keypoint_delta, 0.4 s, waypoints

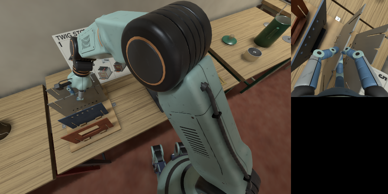R -320 504 273, -43 86 -27, -44 6 89, 0, tips 0 -10 146, 5 4 146, -5 4 145. Camera 615, 0 88 47, 100 0 0

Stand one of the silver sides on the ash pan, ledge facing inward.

R500494501518497463483502535t500531477i468480466m533480466
